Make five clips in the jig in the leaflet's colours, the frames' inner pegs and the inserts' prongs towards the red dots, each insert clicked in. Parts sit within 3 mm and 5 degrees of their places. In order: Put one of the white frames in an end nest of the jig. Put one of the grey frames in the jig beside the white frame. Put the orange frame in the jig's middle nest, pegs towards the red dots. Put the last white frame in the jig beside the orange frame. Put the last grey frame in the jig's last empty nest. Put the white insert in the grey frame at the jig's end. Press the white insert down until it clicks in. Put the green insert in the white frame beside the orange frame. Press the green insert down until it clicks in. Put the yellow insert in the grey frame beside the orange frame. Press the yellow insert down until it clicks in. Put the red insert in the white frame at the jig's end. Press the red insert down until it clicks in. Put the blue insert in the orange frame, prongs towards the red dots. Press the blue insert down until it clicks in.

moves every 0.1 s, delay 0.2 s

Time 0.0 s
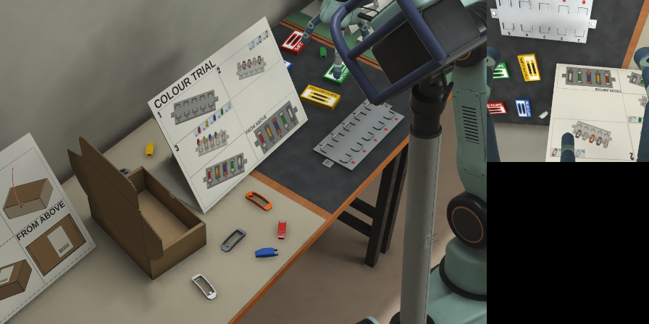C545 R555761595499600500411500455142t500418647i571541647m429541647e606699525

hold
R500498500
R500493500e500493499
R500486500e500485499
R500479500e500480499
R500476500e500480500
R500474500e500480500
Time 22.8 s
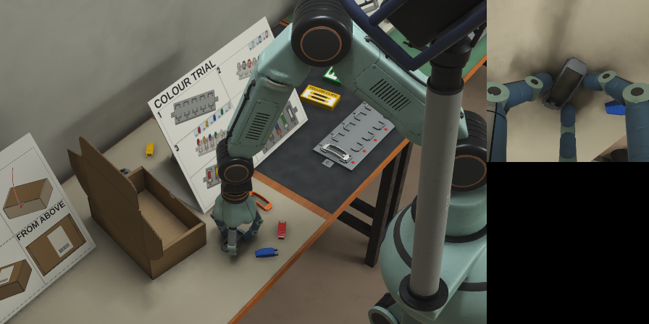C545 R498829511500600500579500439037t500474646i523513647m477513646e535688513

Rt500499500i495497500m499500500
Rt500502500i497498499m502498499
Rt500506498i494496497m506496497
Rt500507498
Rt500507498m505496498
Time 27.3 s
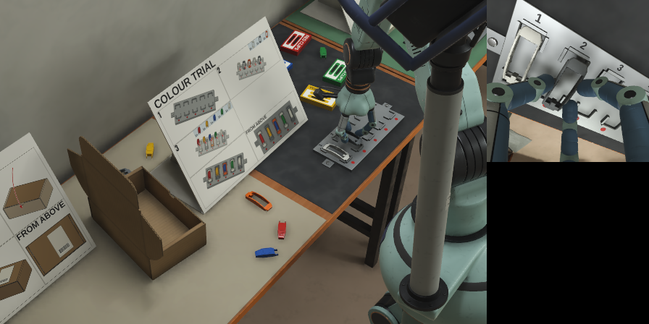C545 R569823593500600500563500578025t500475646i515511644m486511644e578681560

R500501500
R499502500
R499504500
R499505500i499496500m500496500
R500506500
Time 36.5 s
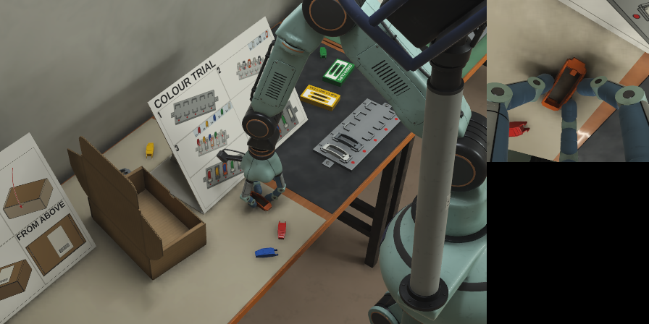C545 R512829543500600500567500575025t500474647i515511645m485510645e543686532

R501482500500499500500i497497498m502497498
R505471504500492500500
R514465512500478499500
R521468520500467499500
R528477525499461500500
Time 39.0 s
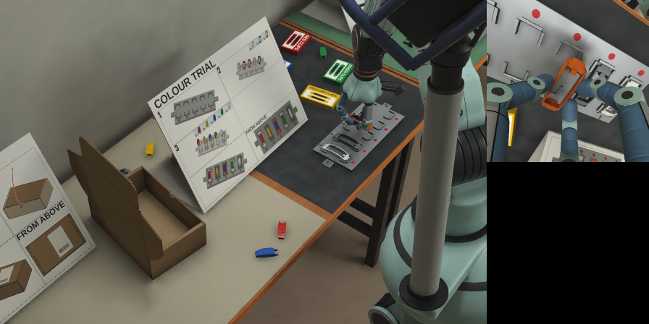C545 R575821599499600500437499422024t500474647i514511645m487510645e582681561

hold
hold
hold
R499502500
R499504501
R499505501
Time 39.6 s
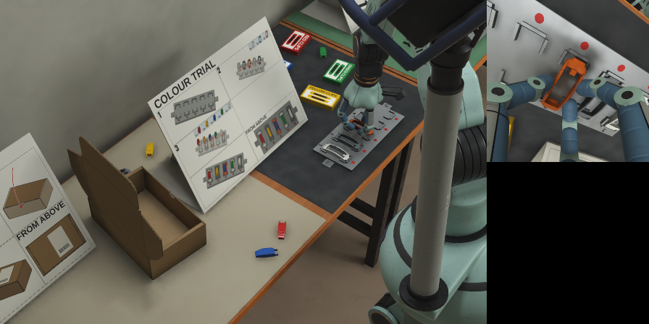C545 R575824600500600500437500422024t500474647i514511645m487510645e581683563

R500505500
R500505500
R500505500
R500505500
R500505500i500496499
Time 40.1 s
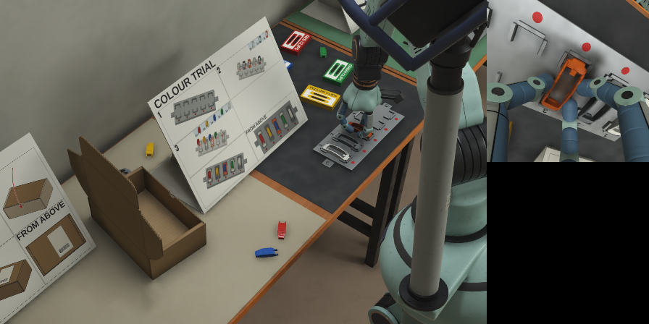C545 R575826600500600500437500422024t500474647i514511645m487510645e581685565

R500500500
hold
hold
hold
hold
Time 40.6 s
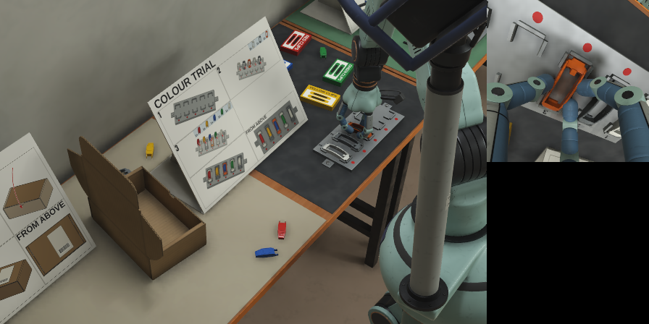C545 R575826600500600500437500422024t500475646i514511645m487511645e581685565

hold
Rt500503499i499498499m500498499
Rt500499500i499500500m501500500
Rt500498500i502501500m498501500
Rt500496500i504502500m496502500
Rt500494500i509504501m490504501
Rt500494500i509503501m490503501
R500500500t500495500i510502502m491502502
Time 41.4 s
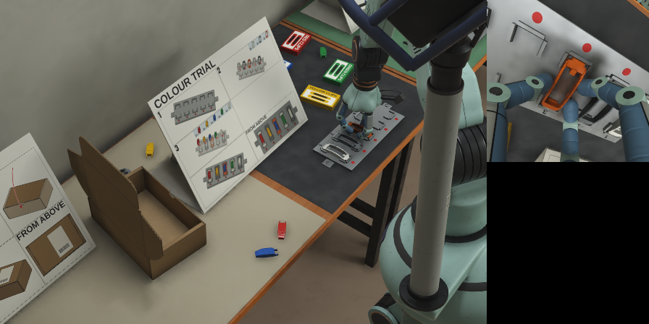C545 R575826600500600500437500422029t500472646i516512645m485513645e581685565

Rt500502500i508501501
R500497500t500501500i502499500m498499500
R500491500t500504499i495496498m504496498
R500488500t500505499i492495498m507496498
R500488500t500504499
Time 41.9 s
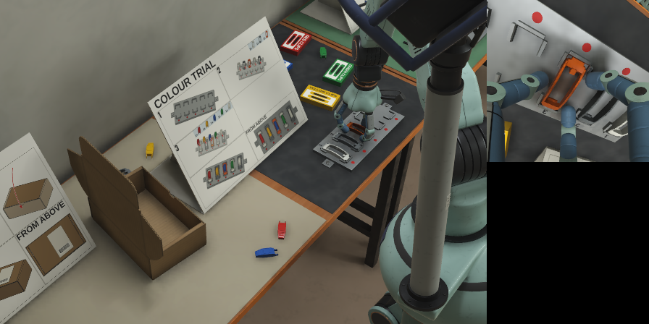C545 R575825600500600500437500422044t500469646i526515646m475514646e581683564

R500491500t500500501i504503502m496503502
Ri506504502m494503502
hold
R500500500
hold
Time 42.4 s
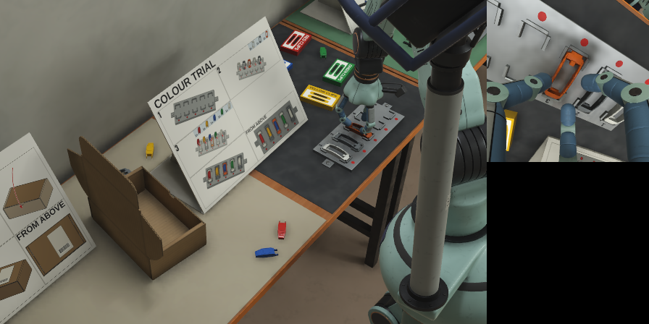C545 R575821600500600500437500422040t500471647i524514646m476514646e582681561

R500492500t500495500i505503500m495503500
R500478500
R500461500
R500447500
R500449500
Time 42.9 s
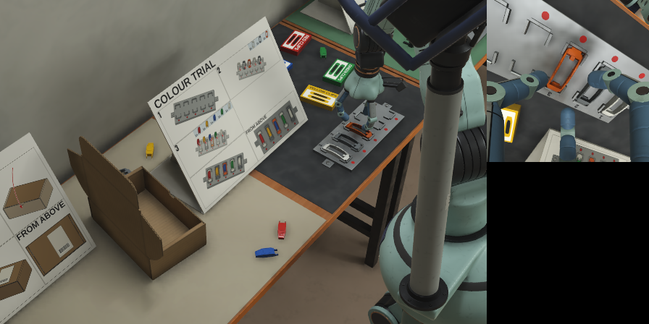C545 R575812600499600500437500422051t500466647i529517647m471517647e584675555

R500464500
R500481500
R500492501
hold
hold
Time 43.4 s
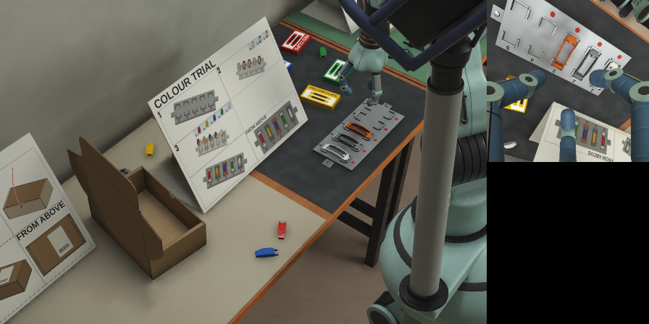C545 R575795600500600500437500422053t500466647i530517647m470517647e587667543

hold
B504500500
B517499500
B533498501
B543497502
B545497502
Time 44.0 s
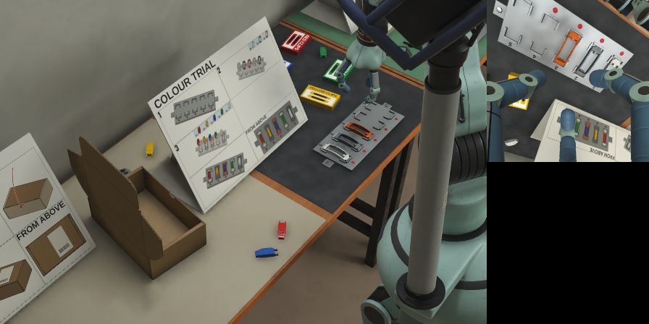C545 R570794604499600500437500422053t500466647i530517647m470517647e582667548

R500501500 B536498501
B519499500
hold
hold
hold
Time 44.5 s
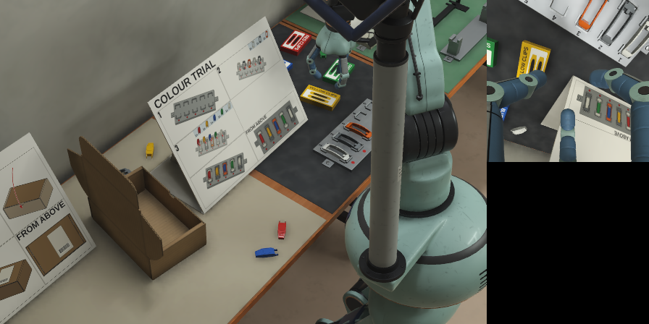C545 R557795615500600500438500422053t500466647i530517647m470517647e570667559

hold
hold
hold
hold
R494499511
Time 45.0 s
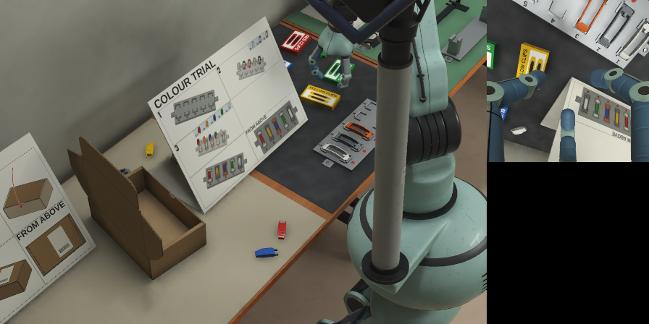C545 R558795614500600500438500422053t500466647i530517647m470517647e571667558

R486497525500503500500
R479496538500511500500
R474495546500519500500
R471492549500526500500
R471490549501531500500
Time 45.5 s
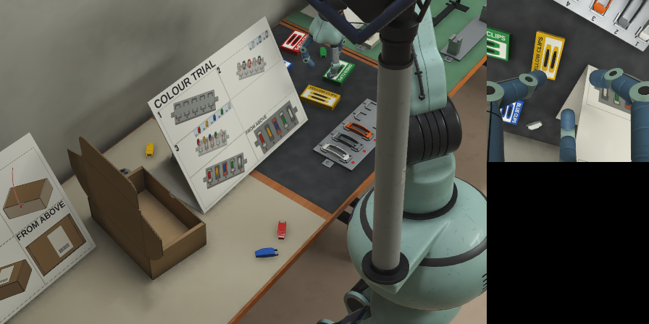C545 R550793629500600500426500432053t500466647i530517647m470517647e567673567

R472487545501534500500
R472484543501535500500
R471479541501536500500
R469476538501536501500
R463476531501535501500
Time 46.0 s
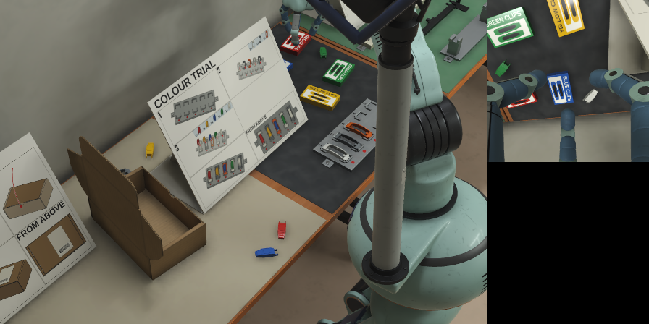C545 R534785653500600500401500489053t500466647i530517647m470517647e561686580

R457480523501533500500
R451491508501529500500
R449506494500525501500
R451519482500520501500
R454529474501516500500
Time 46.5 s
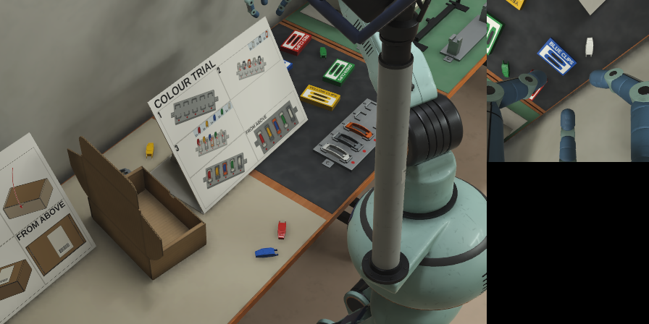C545 R510778662500600500411500545053t500466647i530517647m470517647e550700586

R459534471501511500500
R462536470
R464538469500498501500
R465539469500493501500
R466540468500489501500
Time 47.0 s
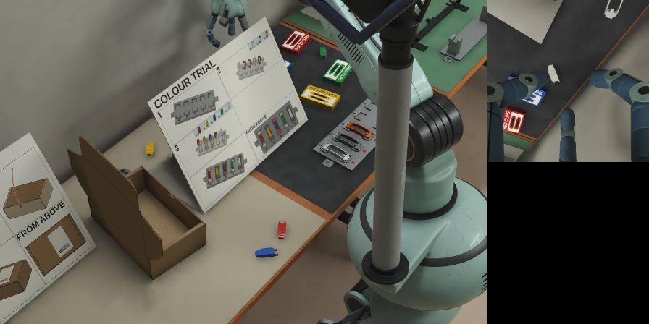C545 R488796646500600500419500558053t500466647i530517647m470517647e537705581

R466541468500487500500
R468539469500488500500
R471536472500491501500
R479529478
R486520485500498500500
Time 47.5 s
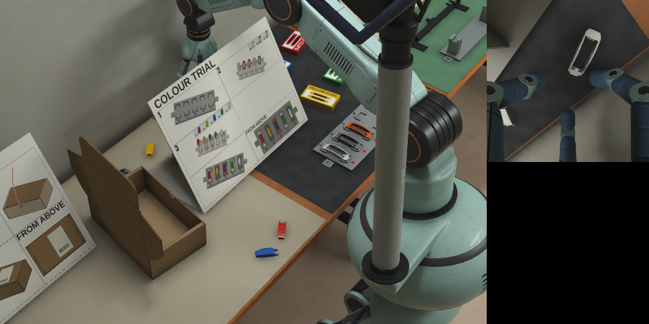C545 R470818629500600500409500541053t500466647i530517647m470517647e526715576

R493510493
hold
hold
hold
hold
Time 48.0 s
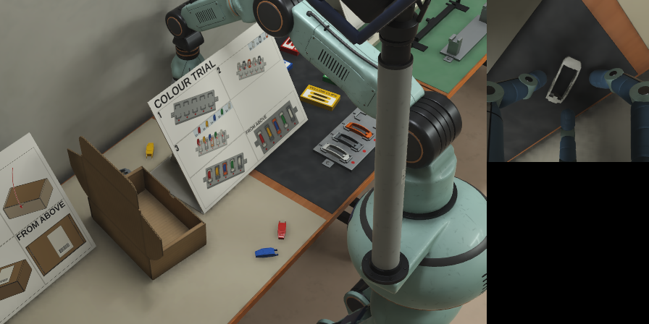C545 R467823625500600500408500539053t500466647i530517647m470517647e523718575

R500500500
R500502500500499500500
R500504501500497500500
R500505502500496500500
R500505503499496500500
R500506503499496500500
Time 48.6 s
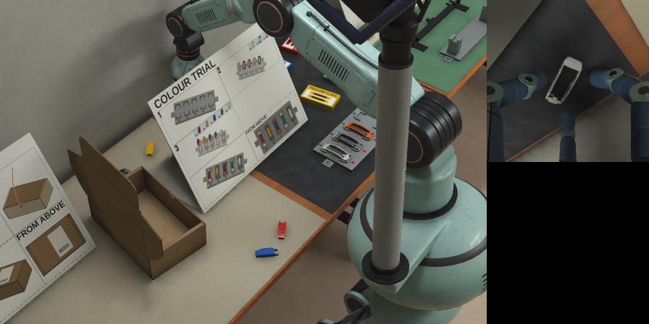C545 R467824626500600500407500536053t500466647i530517647m470517647e523719576

R500506502500496500500
R500505501
R500505500
R500506500
R500506500
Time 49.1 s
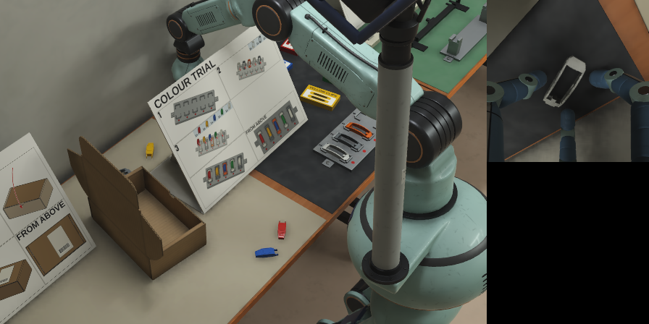C545 R467827627500600500405500531053t500466647i530517647m470517647e522722577

R500506500
R500500500
hold
R500500500
hold
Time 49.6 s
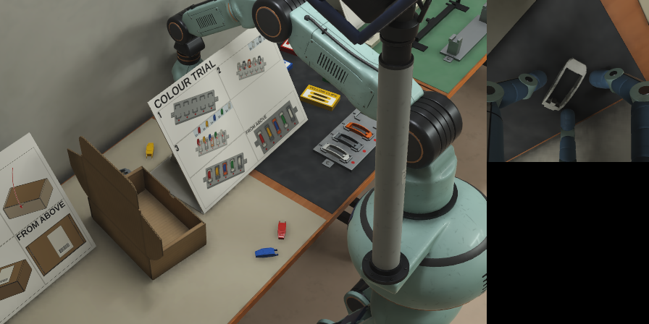C545 R467828627500600500405500531053t500466647i530517646m470517646e522723577

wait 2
Rt500505500i496497500m504498500
hold
Rt500505500i496497500m504498500
Rt500505500i496498500m504498500
Rt500505500i496498500m504498500
Rt500505500i496498500m504498500
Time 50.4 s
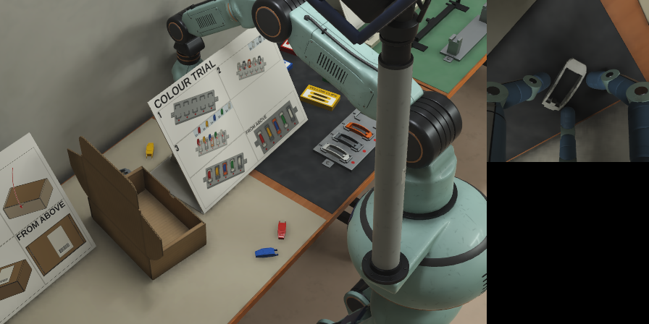C545 R467828627500600500405500531043t500471647i526515646m474515646e522723577

Rt500505500i496498500m504497500
Rt500501500i496498500m504497500
Ri500500499m504497500
Rt500503499i499499499m501499499
Rt500507498i496496498m504497498
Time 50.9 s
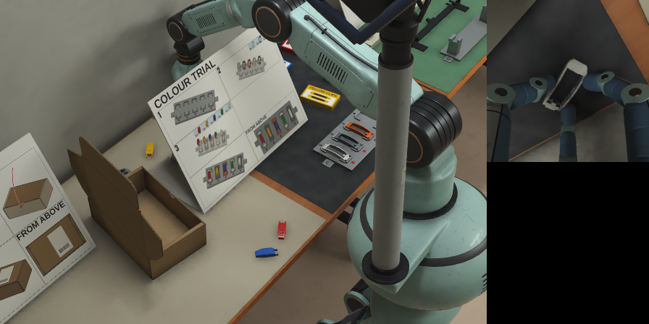C545 R467828627500600500405500531034t500475647i522513647m479513647e522723577

Rt500509497i493495498m505496497
hold
Ri495495498
Ri497496498m504496498
Rm503496499
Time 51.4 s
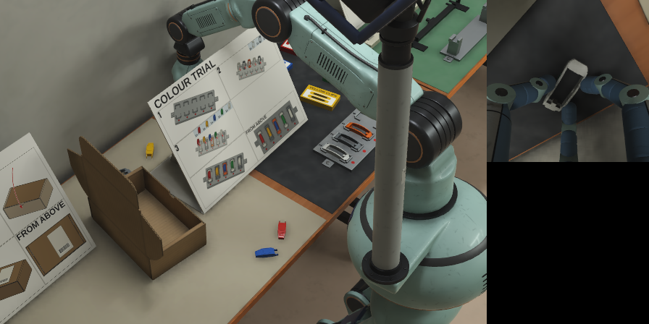C545 R467828627500600500405500531028t500477647i517513645m482513645e522723577

hold
R500498500
R502487501500502501500
R506476504500506500500
R520472515500514500500
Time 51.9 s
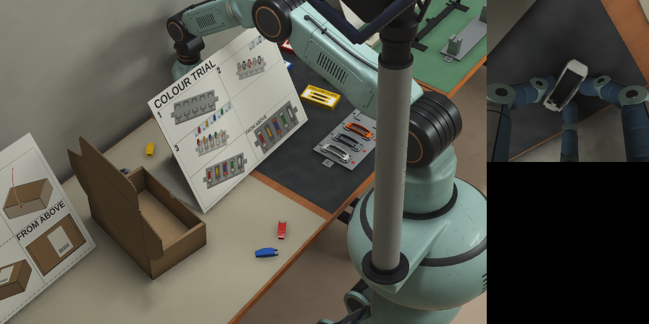C545 R467828627500600500405500531027t500477647i516513645m484513645e523721576

R533475526500522500500
R543481534500528500500
R547487537500531500500m501495498
R546490538500534500500
R545490538500536499500
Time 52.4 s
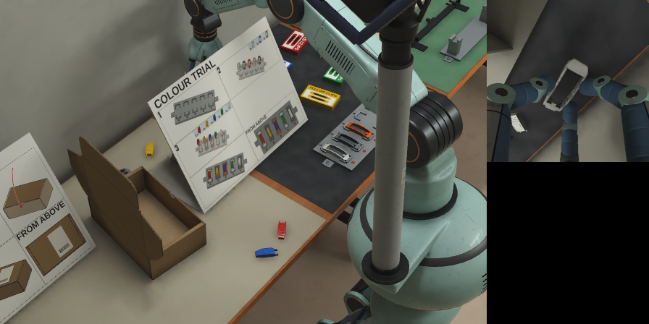C545 R482815639500600500423500564027t500477647i516513645m484513645e534711582

R544490537500536499500
R545490534500536500500
R549490526501536500500
R553490516501536499500
R555493501500535499500
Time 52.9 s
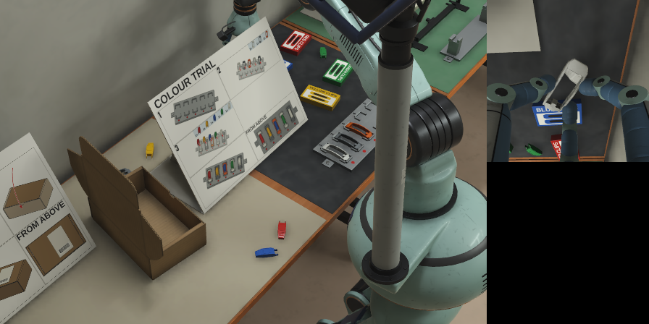C545 R507810658499600500480500598027t500477647i516513645m484512645e547709590

R557496487500535500500
R555499476500533500500
R553501469500530499500
R551503464500523499500
R550505462500515500500
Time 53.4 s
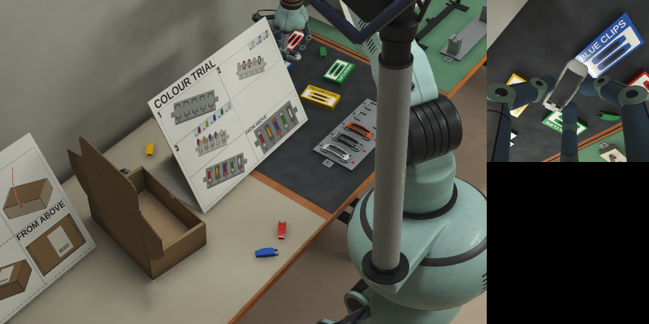C545 R537807654499600500544500590027t500477647i516513645m484512645e561693586

R550507460499508500500
R549509458499504499500
R547511458
R546512458
R545516459499501500500
